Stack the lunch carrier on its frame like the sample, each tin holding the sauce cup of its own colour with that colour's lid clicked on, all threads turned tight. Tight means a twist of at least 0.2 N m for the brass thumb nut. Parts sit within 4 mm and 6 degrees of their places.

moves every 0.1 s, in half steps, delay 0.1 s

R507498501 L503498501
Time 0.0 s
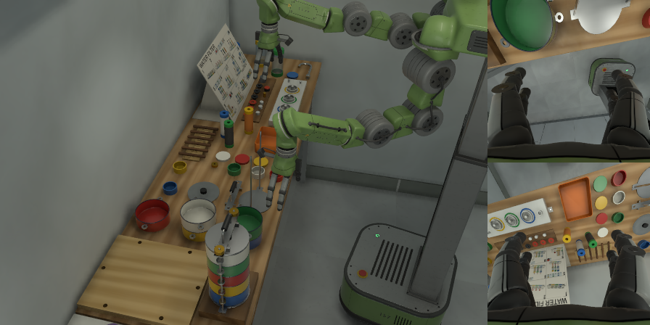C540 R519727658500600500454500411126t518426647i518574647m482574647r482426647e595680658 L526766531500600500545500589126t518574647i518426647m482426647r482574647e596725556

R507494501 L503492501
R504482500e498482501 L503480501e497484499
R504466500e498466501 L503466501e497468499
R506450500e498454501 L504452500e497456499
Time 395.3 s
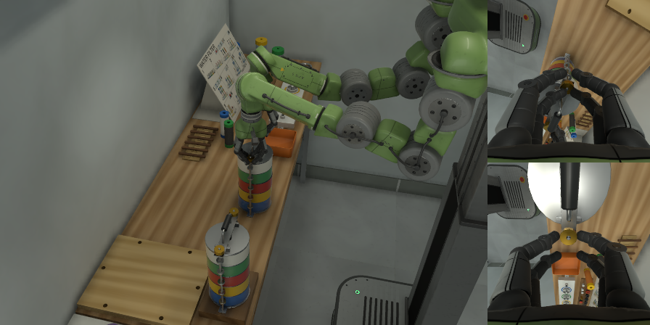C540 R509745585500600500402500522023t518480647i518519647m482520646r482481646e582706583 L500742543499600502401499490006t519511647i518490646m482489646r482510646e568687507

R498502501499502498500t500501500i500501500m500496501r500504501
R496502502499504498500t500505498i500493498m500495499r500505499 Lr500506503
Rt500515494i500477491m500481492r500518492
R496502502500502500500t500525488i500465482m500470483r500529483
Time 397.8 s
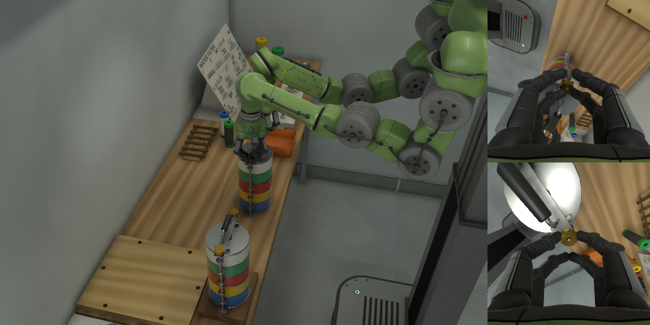C540 R512745583500600500433500574018t519483647i518518647m482506642r482494642e584709582 L500742543499600503401499490006t519511647i518490646m482489646r482510646e568687507

Rt500514495i499477491m500492497r500508497
R500504504502504499500t500515494i499476489m500491496r500509496 Lr500510504
R500504504502506499500i499476489
R500504504499510498500i499477490r500508496
R501504502499514498500t500514495i499478491m500492497r500507497
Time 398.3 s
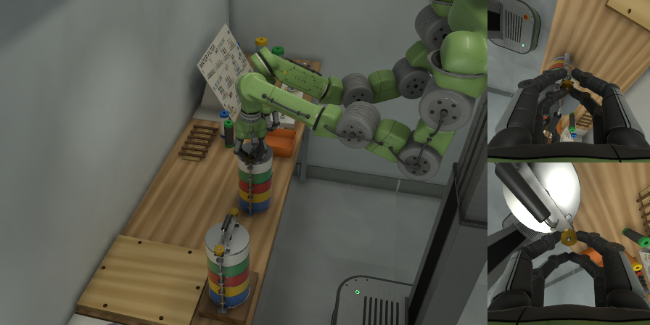C540 R512745583500600500435500576018t519484647i518518647m482506643r482494642e584709582 L500742543499600503401499490006t519511647i518490646m482489646r482510646e568687507

R501504502500520500500 Lm500490506
R501504502500522500500 Lr500511504
R501504502499522498500t500513495i499480492m500494497r500506497
R501504502499520498500i499481492m500495497r500505498
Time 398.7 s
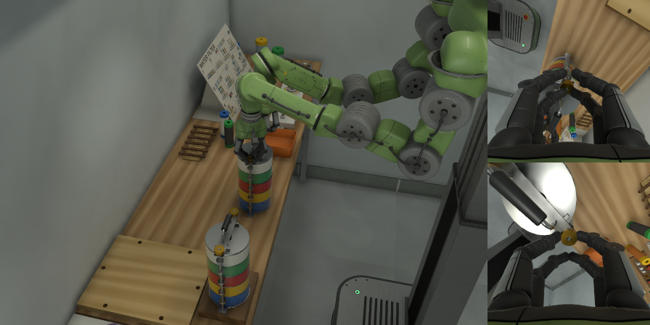C540 R512745583500600500447500585018t518483647i518518647m482506643r482494643e584710582 L500742543499600503401499490006t519511647i518490646m482490647r482511647e568687507

Rt501512495i499482493m500496498 Lm500488505
R499504503i499482493r500504498
Ri499481493
Ri499481492m500494497r500505497 Lm500487505
Rt501510496i499485494m500496498r500504498
R499504503502502499500t500503499i500495499m500499500r500501500
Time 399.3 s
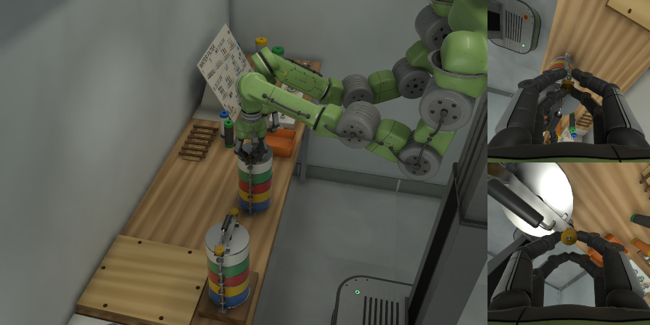C540 R512745582500600500452500588019t518483647i518518647m482506643r482494642e584710582 L500742543499600503401499490006t519511647i518490646m482490646r482511647e568687507

R499504503502504499500t500499500i500501500m500501500r500499500
Rt500499500i500501500m500501500r500499500
R496504502499496498500t500498500i500501500m500502500r500498500 Lm500487505
R492504508499458498500t500498500i500502500m500503500r500498500
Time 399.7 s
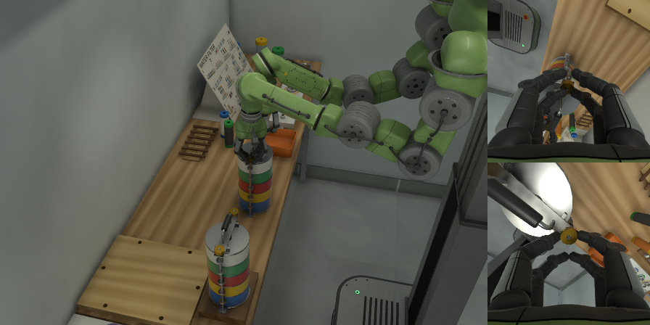C540 R513745583500600500452500588024t518481647i518521647m482508643r482492643e584710582 L500742543499600503401499490006t519511647i518490646m482490646r482511647e568687507

R488502512500416500500t500495500i500505500m500508501r500492501 Lm500486505
R483502511498398501500i500505499m500512502r500488502
R482502509498402501500i500502500m500511503r500488503
R488502507500438500500m500508502 Lm500486506
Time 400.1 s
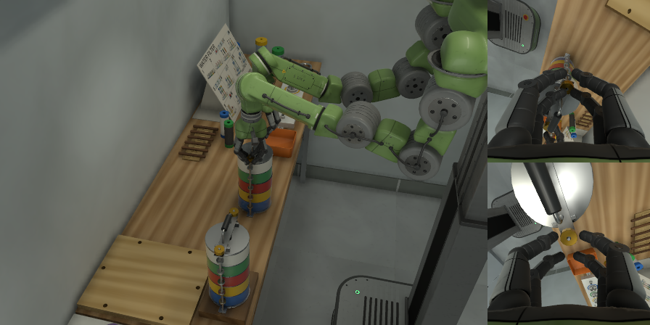C540 R510745584500600500408500539033t518476647i518525647m482519645r482481645e583707583 L500742543498600502401499490006t519511647i518490646m482489646r482510646e568687507

Ri500499500r500495502 Lr500511504
R498502501500496500500m500503501
R498502501t501500499
hold
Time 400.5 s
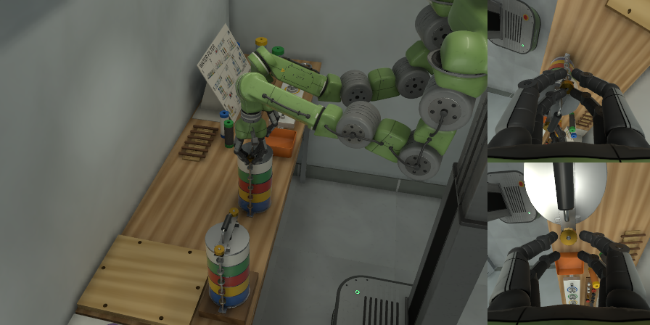C540 R510745585500600500404500528032t518476647i518524647m482523647r482477647e583706583 L500742543499600502401499490006t519511647i518490646m482489646r482511646e568687507

Rt500504500i500497500m500497500r500503500e500488500 Lr500512504
R497502503500502500500i500494500m500495500r500505500
Rt500505500m500495500r500505500
Rt500505500i500494500m500495500r500505500 Lm500485506
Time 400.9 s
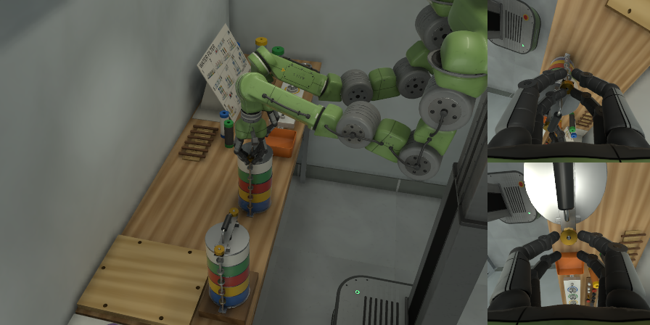C540 R510745585500600500404500529024t518480647i518520647m482519647r482481647e583706583 L500742543499600502401499490006t519511647i518490646m482490646r482511646e568687507

Rt500505500i500499500m500495500r500505500
R496502502499502498500t500500499m500495500r500505500
Rt500499499m500495500r500505500
Ri500499499m500495500r500505500
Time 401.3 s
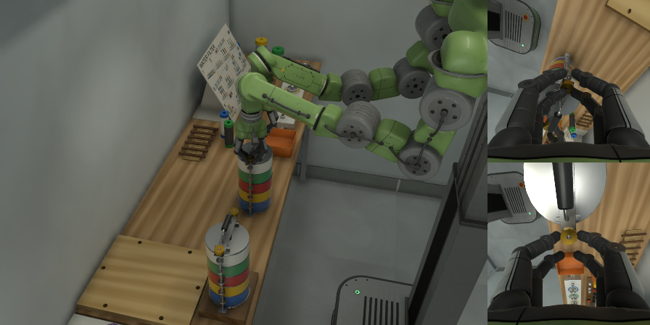C540 R510745585500600500405500530023t518480647i518520647m482514647r482486647e583706583 L500742543499600502401499490006t519511647i518490646m482490646r482511646e568687507

Rm500495500r500506500 Lm500484506
Rm500494500r500506500
Rm500494500r500506500
Ri500498499m500499499r500502499 Lm500484507r500512505
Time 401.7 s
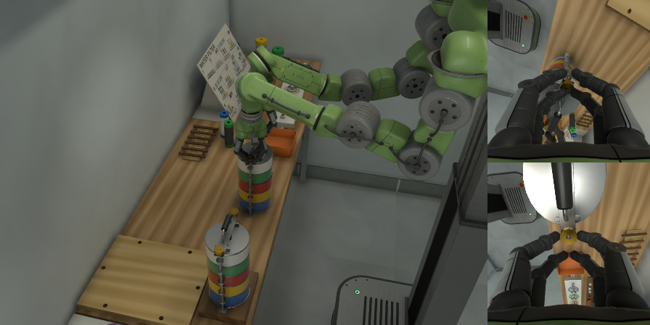C540 R510745585500600500405500530024t518480646i518520647m482508647r482493647e583706583 L500742543499600502401499490006t519511647i518490646m482490646r482511646e568687507

Rt500513495i500480492m500482490r500518490
R496502502500502500500t500526488i500463480m500466476r500534476
R496502502500504500500t500533481i500454469m500458465r500542465 Lm500483506
R498502501500514500500m500459466
R500502500500528500500
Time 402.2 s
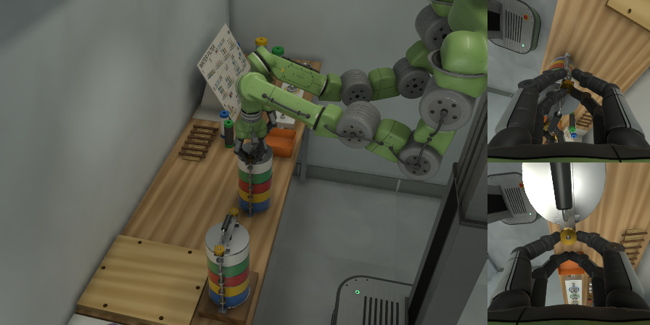C540 R510745585500600500405500533018t518483646i518517646m482505645r482496645e583706583 L500742543499600503401499490006t519511647i518490646m482490647r482511647e568687507

R502500499500534500500
R502500499500536500500 Lm500482506
R500502500500536500500
R500502500500530500500 Lr500513504
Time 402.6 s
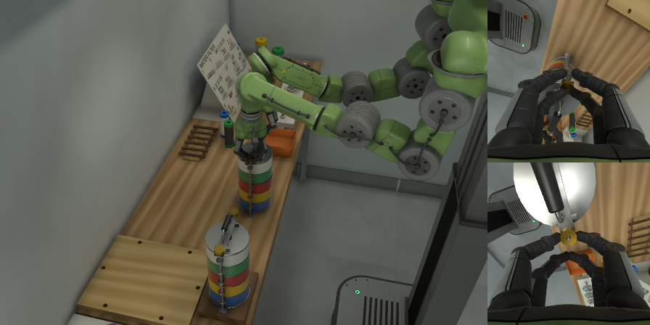C540 R511745584500600500416500554018t517483645i518517646m482505645r482496645e583708582 L500742543499600503401499490006t519511647i518490646m482489647r482510647e568687507

R502500506500518500500
hold
hold
Rt501524488i500464479m500467477r500533476 Lt500503500i500497501m500480506r500517504
